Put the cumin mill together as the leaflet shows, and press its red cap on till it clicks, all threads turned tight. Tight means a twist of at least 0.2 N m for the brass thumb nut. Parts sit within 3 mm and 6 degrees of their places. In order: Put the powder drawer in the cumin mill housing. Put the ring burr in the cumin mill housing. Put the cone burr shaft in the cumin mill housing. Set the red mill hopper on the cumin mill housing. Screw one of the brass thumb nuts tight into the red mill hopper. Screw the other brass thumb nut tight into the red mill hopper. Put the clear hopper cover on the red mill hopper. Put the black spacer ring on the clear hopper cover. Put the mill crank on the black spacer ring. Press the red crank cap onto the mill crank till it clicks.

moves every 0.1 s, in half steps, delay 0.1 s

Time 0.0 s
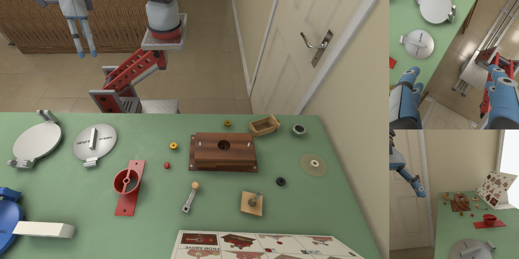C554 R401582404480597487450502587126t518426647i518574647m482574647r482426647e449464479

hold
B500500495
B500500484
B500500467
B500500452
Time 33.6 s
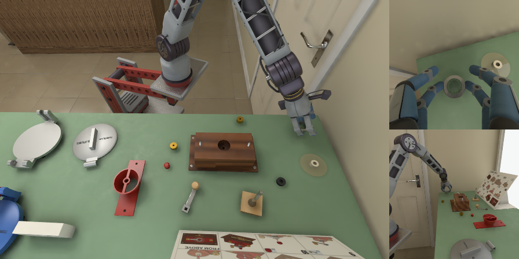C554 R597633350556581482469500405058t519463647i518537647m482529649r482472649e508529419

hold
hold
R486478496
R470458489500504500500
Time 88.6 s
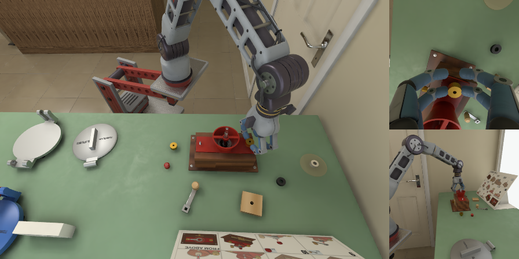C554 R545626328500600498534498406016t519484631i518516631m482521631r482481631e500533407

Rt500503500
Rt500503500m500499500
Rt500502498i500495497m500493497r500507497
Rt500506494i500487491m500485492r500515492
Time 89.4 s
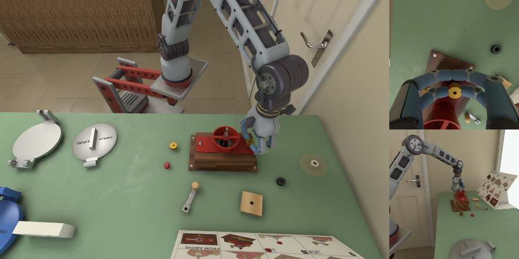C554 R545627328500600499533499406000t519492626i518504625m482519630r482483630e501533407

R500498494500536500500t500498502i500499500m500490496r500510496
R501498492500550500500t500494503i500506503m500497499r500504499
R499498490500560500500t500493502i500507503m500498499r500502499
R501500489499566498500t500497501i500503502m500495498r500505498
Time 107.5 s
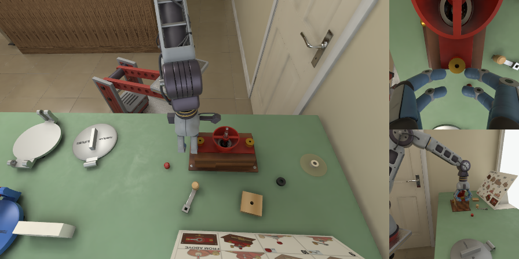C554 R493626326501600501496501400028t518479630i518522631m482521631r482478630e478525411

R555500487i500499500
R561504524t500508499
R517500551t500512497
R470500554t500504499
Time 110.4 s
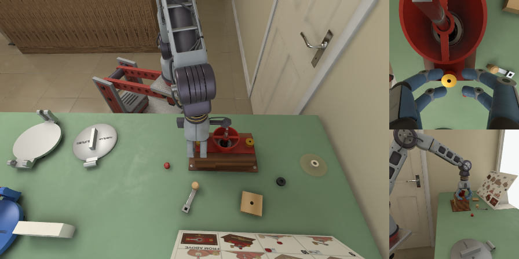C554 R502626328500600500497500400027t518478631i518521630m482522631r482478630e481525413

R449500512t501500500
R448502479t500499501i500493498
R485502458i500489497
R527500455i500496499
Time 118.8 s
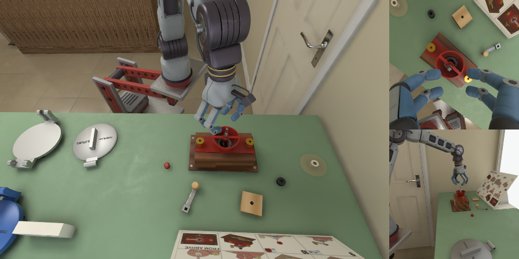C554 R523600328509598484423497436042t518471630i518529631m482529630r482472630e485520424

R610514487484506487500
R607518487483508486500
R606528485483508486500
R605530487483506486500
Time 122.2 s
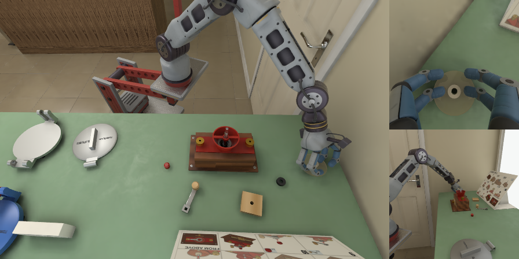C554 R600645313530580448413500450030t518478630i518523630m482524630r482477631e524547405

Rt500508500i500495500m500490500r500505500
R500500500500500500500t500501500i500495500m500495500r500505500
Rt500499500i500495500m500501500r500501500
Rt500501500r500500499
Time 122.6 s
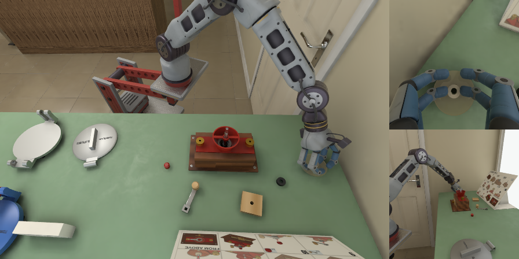C554 R600645313530580448413500451017t518483630i518517630m482518631r482481631e524547405

Rr500500499
Rt500501499i500495498m500492497r500507497
Rt500505496i500489493m500484493r500515493
R500498500t500510493i500483489m500478488r500521488
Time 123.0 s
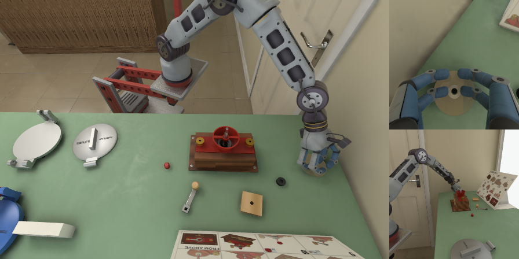C554 R600645313530580448413500451008t518486629i518510628m482517630r482483630e524547405

R500488500t500508495i500488492m500481489r500519489
R500476500t500502499i500496499m500483491r500517491
R500470500t500498501i500502502m500488494r500512494
R500472500t500495505i500510507m500497501r500504501
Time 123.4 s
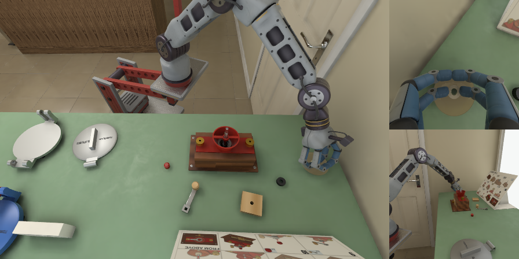C554 R600641313530580448413500451000t518490627i518504625m482516630r482483630e523546406

R500482500t500496504i500510506
Ri500508504m500496500r500505500
Rr500506499
Rm500494498r500507498
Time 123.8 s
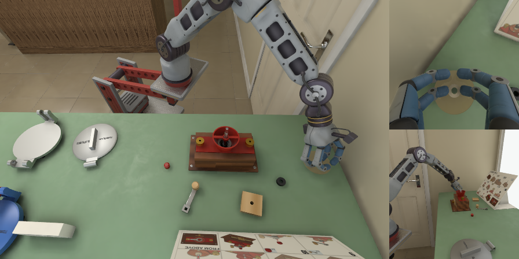C554 R600639313530580448413500451011t518486631i518513630m482518633r482482632e523545407

R497496500m500493497
R483478502m500492497r500508497
R464458504m500492496r500508496
R440442507500498500500m500491496
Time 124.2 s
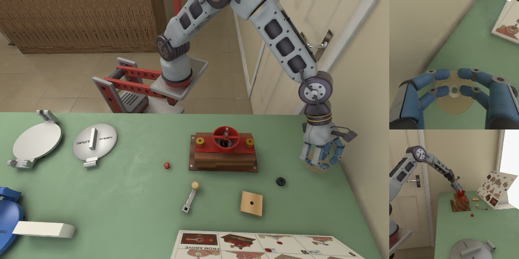C554 R596634314530580448413500451012t518486631i518514631m482518633r482483633e520542408

R421436510m500490495r500509495
R410432512500498500500
R410436512501498502500m500489495r500510495
R407438511501496502500m500489494r500510495
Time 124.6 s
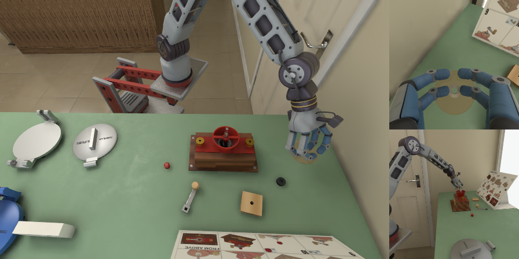C554 R579620316531580448414500449012t518486631i518514631m482517632r482483632e506530416

R407438511m500488494
R404440511498498501500r500511494
R404444511500498503500m500487494
R403444512m500487493r500512493
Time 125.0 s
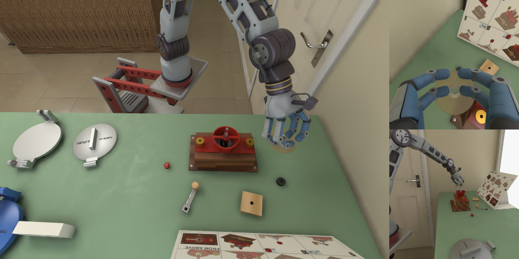C554 R559608318531579448415499447012t518486631i518514631m482517632r482483632e492521425

R403446512501498502500m500486493
R400450512r500512493
R398458511500498500500m500486492r500513493
R403472512500498500500m500485492
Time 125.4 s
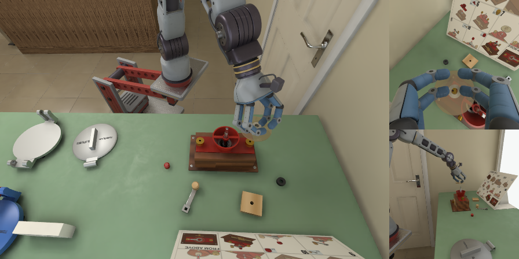C554 R537597321532579449416499446012t518486631i518514631m482517631r482483631e481516435

R413488512r500514493
R443510507m500484492
R473524502
R492524499m500483491r500515492
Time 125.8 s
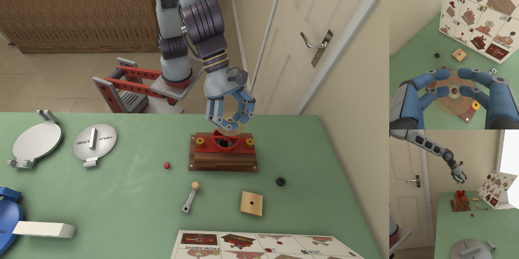C554 R525598322533579449416499445012t518486631i518514631m482517631r482483631e477515439

R496512501
Rr500516492
R500502500m500482491
Rm500482490
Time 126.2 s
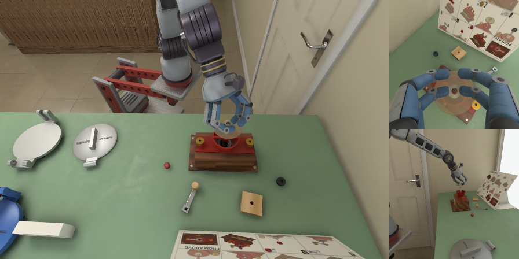C554 R524599323532580449416499446012t518486631i518514631m482517631r482483631e477515439

Rm500481490r500517491
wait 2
R500504500500500503500m500480489r500518491
R500508500501500504500
R501512502r500519490
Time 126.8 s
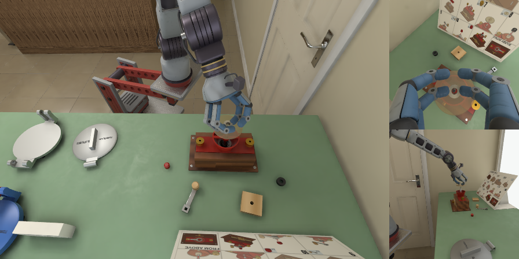C554 R524600323531580449416498446012t518486631i518514631m482517631r482483631e477515438

R500512500501500502500m500480489
R500512500m500479488
R500512500r500520489
R501508502
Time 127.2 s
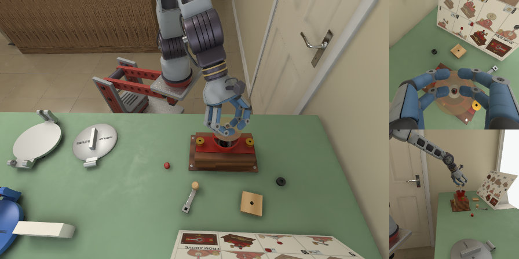C554 R524603323530581449416498446012t518486631i518514631m482517631r482483631e478515437

Rm500478488r500521489
R500500500m500478487r500521488
hold
Rm500477487r500522488
Rm500477486
R500506500r500523487
R500520500
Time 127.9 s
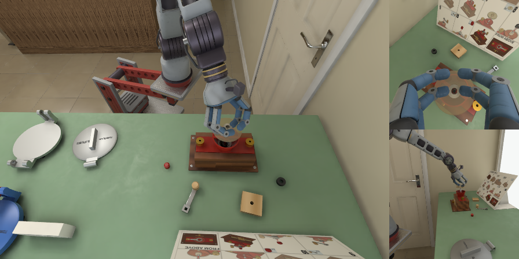C554 R524603323530581449416498446012t518486631i518514631m482516631r482483631e478515437

R500528500m500476485
R500528500r500524486
R500528500
R500530500m500476484
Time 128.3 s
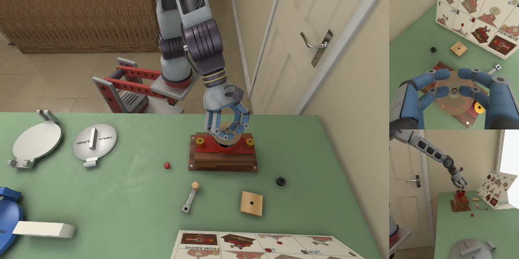C554 R524609323530581449416498446012t518486631i518514631m482516631r482483631e479516435

R500522500r500525485
Rm500475484
Rm500475483
Rr500526484
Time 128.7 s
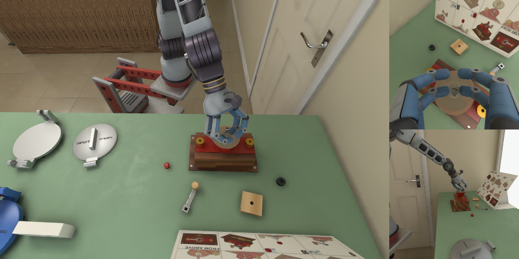C554 R524613323530581449416498446012t518486631i518514631m482516631r482483631e479516433

hold
Rt500496500i500504500m500478484r500522485
R500502500t500492500i500508500m500482485r500518486
Rt500490501i500510500m500487486r500514487
R502504499t500489500i500511500m500491488r500509489
Ri500508500m500493490r500506491
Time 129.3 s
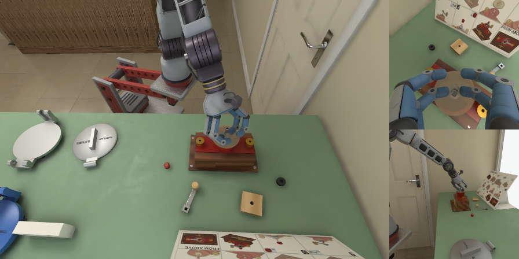C554 R524613322530581449416498446029t518477631i518522631m482517628r482483628e479516433

Ri500505500m500495493r500505494
Rm500497496r500503497
Rm500499499r500501499
Rm500501501r500499501
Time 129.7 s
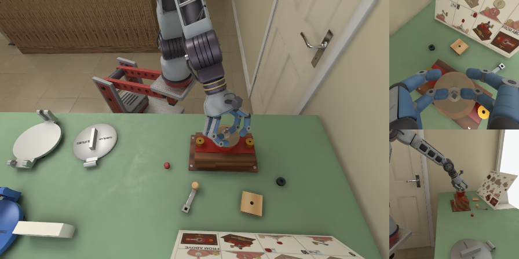C554 R524613322530581449416498446042t518471631i518528631m482518624r482482625e479517433

Rm500503502r500497502
Rm500504503r500495503
Rm500506504r500494503
Rm500508504r500493503
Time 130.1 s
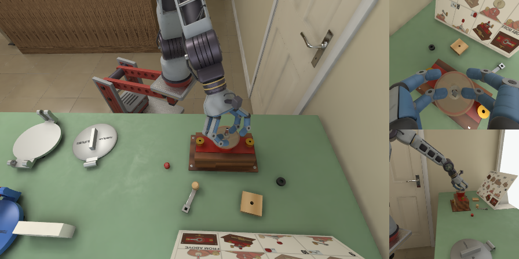C554 R524613322530581449416498446042t518471631i518529631m482521627r482478627e479516433

Rr500494503
Rm500504502
R500490500i500501500m500503501r500497501
R500470500
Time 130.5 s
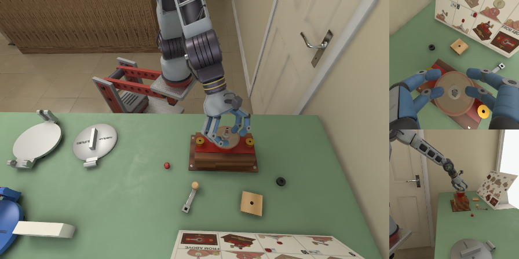C554 R524613322530581449416498446042t518471631i518529631m482528630r482472630e479516433

R500452500m500501500
R500442500
R506448498
R521464490
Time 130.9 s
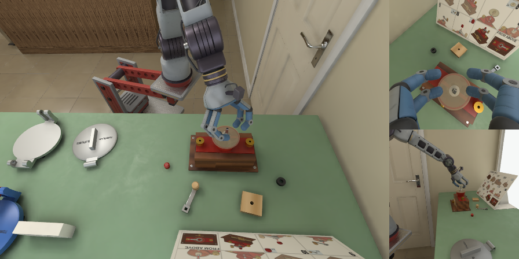C554 R524603322530581449416498446043t518471631i518529631m482529630r482471630e478515437

R541488480500506500500
R562514471500512500500
R578536465502516499500
R581548462502518499500
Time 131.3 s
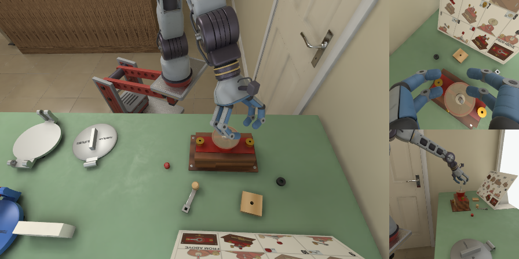C554 R534602318527581448413498451043t518471631i518529631m482529630r482471630e484518430

R579554463499520498500
R578558465499520498500
R578562465499520498500
R573566466497520497500
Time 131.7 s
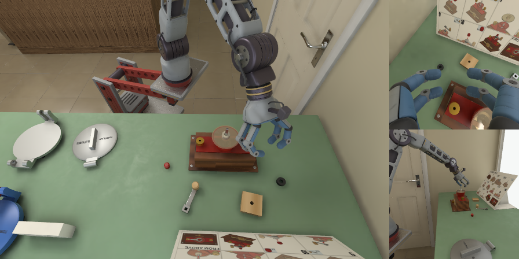C554 R551614310520581445407498463043t518471631i518529631m482529630r482471630e496526417

R569568467497518497500
R560570469497516497500
R546566474499512498500
R525550483499506498500
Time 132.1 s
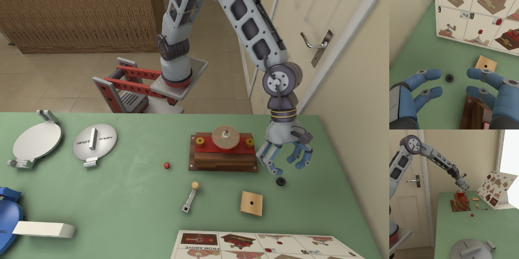C554 R565629303514580442403499475043t518471631i518529631m482529630r482471630e508536407

R511534491
R502518496
R500508497
hold
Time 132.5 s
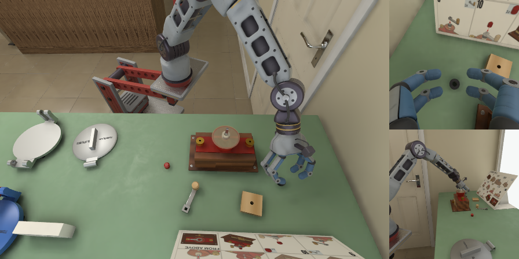C554 R567635301514580442403500477043t518471631i518529631m482529630r482471630e510539405

R500502500
hold
hold
hold
R502514496t500503500i500497500m500497500r500503500
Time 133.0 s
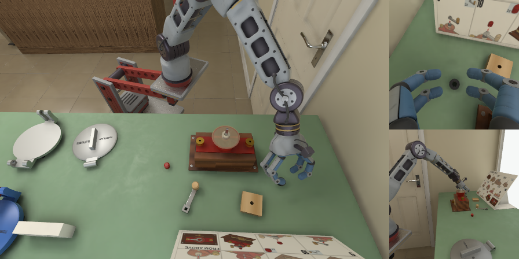C554 R567635301514580442403500477043t518471631i518529631m482529630r482471630e510539405

R502530490t500503499i500495499m500496499r500504499
R502540487t500501500i500499500m500499500r500501500
R502538487t500500499i500498500m500498500r500502500
R505532490t500504499i500493498m500493498r500507498
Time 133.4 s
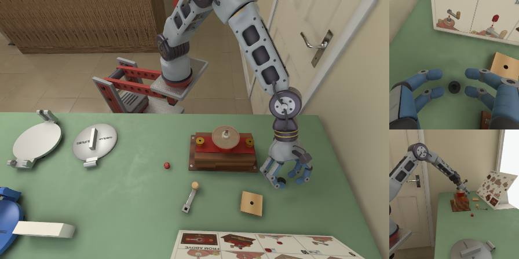C554 R567642299514580442403500477038t518473630i518527630m482527630r482473630e512542401

R502524493t500499500i500498500m500499500r500501500
R500510497t500499501i500502501
Ri500504501m500503501r500497501
Rm500502501r500498501
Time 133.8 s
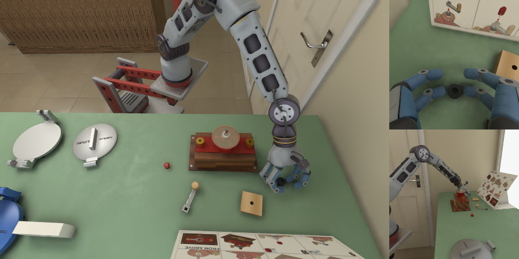C554 R568645298514580442403500477036t518473631i518526631m482525630r482475630e513544400

hold
Rt500503500i500498500m500499500r500501500
Rt500507500i500494500m500495500r500505500
Rt500506500i500491500m500491500r500509500
Ri500495500m500495500r500505500
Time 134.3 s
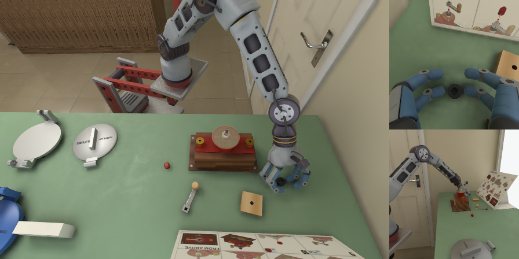C554 R568645298514580442403500477029t518478631i518523631m482523630r482477631e513544400

Ri500495500m500495500r500505500
Rt500501500i500496500m500500499r500500499
Rt500502500m500500499r500500499
Rt500504500
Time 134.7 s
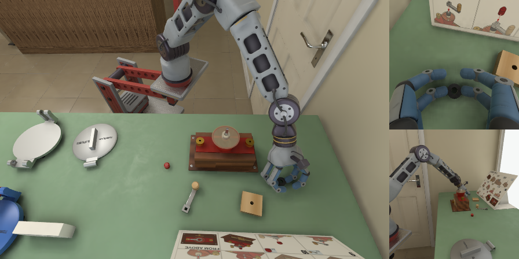C554 R568645298514580442403500477020t518480631i518517631m482520631r482480631e513544400

Rt500501499i500498499m500497499r500503499
Rt500505497i500490495m500489496r500511496
Rt500509494i500483490m500481491r500519491
Rt500511493i500482488m500479487r500522487
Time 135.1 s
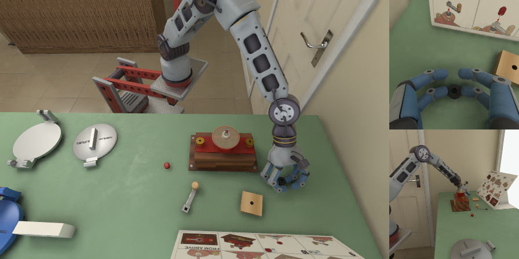C554 R568645298514580442403500477009t518485629i518510628m482519630r482481630e513544400

Rt500506497i500491495m500481490r500519490
R500490500t500495504i500513507m500497501r500503501
R500478500t500495505r500504501
R500470500t500495504m500496501
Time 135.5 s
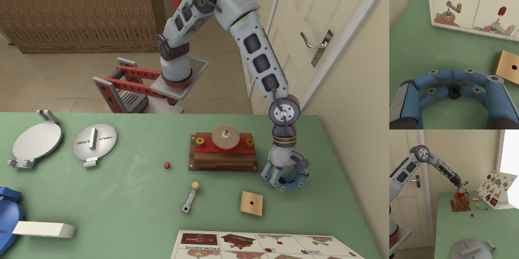C554 R568644298514580442403500477004t518488628i518507627m482519631r482481631e512543400

R500472500r500506499
R500480500m500494499r500507498
Rm500493498
Rr500507497
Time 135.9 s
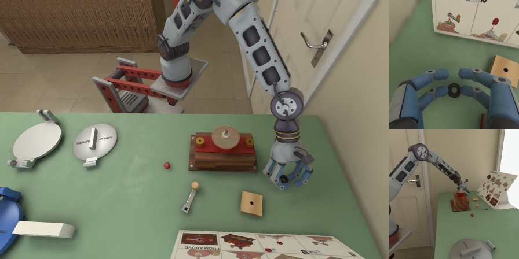C554 R568639298514580442403500477015t518484631i518515630m482519633r482481633e512542402

Rm500492496r500508496
R500496500m500491496
R493478504r500509496
R484456509m500490495r500509495
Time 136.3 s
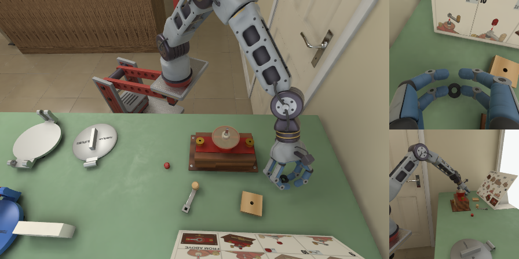C554 R568639298514580442403500477015t518484631i518515630m482519632r482481632e511541402

R467438517r500510495
R453428525500498500500m500489495
R441424532m500489495r500511495
R436428533m500488494r500511494
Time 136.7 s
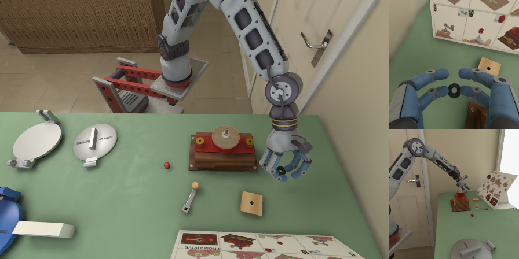C554 R560625302514580441403500476015t518484631i518515630m482519632r482482632e502531411

R433432536503498500500r500512494
R432436537
R429438537m500487493r500513493
R428440538
